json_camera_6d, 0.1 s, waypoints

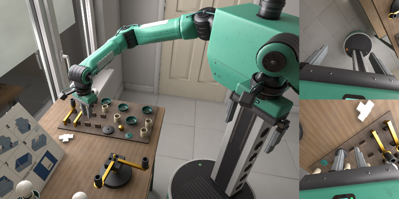R -286 65 1057, -3 80 60, -80 -38 46, 28. L 244 80 570, -4 80 60, -54 -52 66, 110. Base. Camera 840, 4 -80 -60
{"right": {"position": [-0.286, 0.065, 1.057], "rotation": [-0.598, 0.465, -0.652, -0.800, -0.382, 0.462], "gripper": 0.028}, "left": {"position": [0.244, 0.080, 0.570], "rotation": [-0.839, 0.302, -0.453, -0.543, -0.522, 0.658], "gripper": 0.110}, "base": [0.000, 0.000, 0.000]}

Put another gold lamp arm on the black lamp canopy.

{"right": {"position": [-0.351, 0.049, 1.136], "rotation": [-0.258, 0.573, -0.778, -0.965, -0.190, 0.180], "gripper": 0.028}, "left": {"position": [0.244, 0.080, 0.570], "rotation": [-0.839, 0.301, -0.453, -0.543, -0.522, 0.658], "gripper": 0.110}, "base": [0.000, 0.000, 0.000]}
